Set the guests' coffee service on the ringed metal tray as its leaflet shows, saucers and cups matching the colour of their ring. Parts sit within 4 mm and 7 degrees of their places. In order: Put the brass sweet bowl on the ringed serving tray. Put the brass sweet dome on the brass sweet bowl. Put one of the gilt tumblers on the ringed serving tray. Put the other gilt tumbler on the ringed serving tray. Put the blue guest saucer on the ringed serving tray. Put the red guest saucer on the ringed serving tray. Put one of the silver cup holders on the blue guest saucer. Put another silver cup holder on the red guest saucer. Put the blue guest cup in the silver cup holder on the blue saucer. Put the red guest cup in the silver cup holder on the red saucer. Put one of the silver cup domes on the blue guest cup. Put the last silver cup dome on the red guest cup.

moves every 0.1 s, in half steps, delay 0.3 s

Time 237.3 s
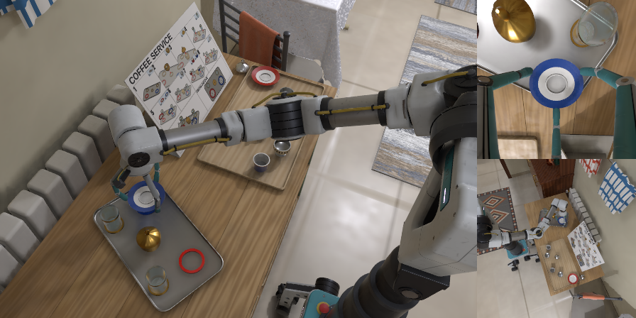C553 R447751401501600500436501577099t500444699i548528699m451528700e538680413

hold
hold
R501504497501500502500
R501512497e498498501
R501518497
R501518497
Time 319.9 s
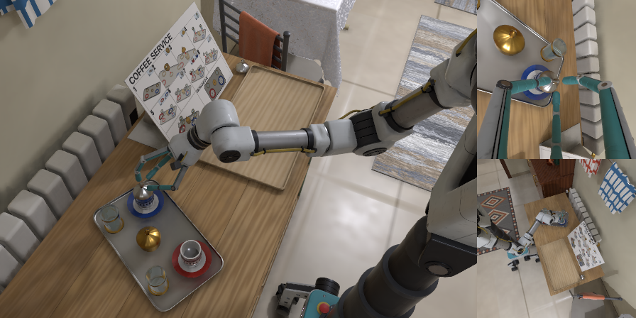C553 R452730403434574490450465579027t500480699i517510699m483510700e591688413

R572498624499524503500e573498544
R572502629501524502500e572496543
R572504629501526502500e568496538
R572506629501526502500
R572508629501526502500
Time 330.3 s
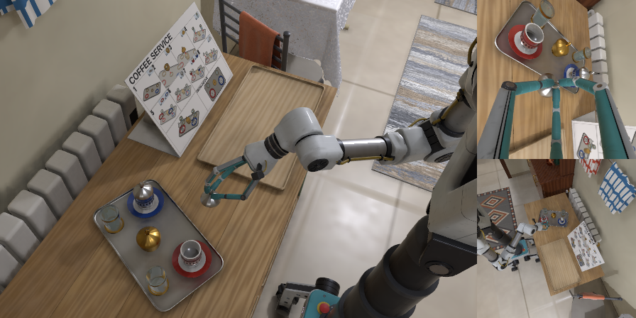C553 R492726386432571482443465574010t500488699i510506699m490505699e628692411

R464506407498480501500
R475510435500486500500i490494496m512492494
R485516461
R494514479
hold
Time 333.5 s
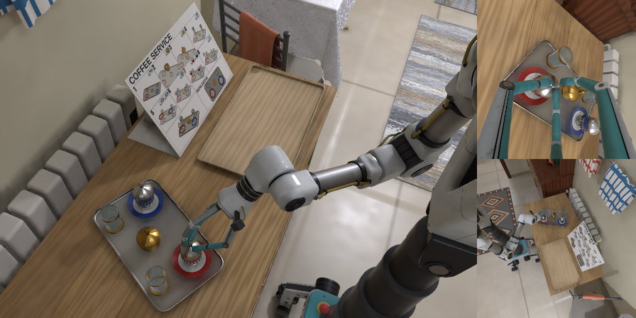C553 R483735359438573471429465562020t500483699i514508699m486508699e614695403

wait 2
R506492500
R512486504
R523472508t500499500
R533460513t500496500i503502500m497502500
R543440516t500491500i508505500m492504500
R550426519t500486500i512507500m488507500
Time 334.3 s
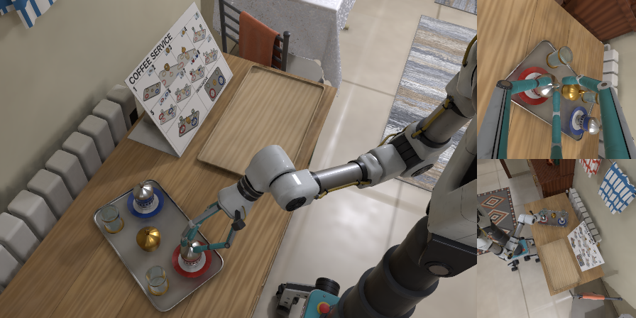C553 R484734360438573471429465562025t500481699i516509699m483510699e615694404

R548412518t500484500i515508500m486508500e522492534
R541404516t500487500i512507500m488507500
R528410511
R514420503
R506438498
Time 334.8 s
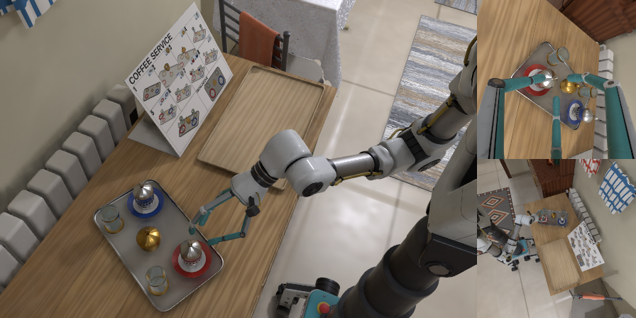C553 R491723363438573471430465562053t500466699i528516699m472516699e620694407

R500454496
R499472496
hold
hold
hold
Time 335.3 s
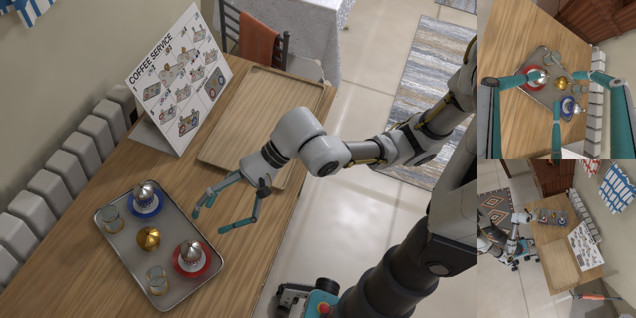C553 R494709364438573471430465562069t500459699i535520699m464520699e617693410

hold
hold
hold
hold
hold
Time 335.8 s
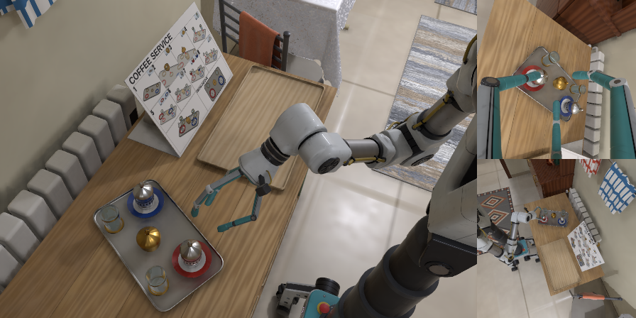C553 R494707364438573471429465562069t500459699i535520699m464520699e616693410

hold
hold
hold
hold
hold
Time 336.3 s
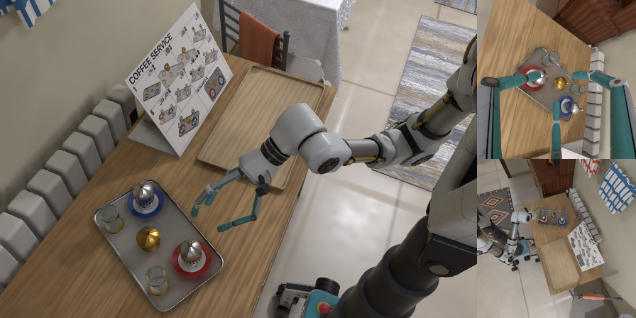C553 R494707364438573471429465562069t500459699i535520699m464520699e616693410

done
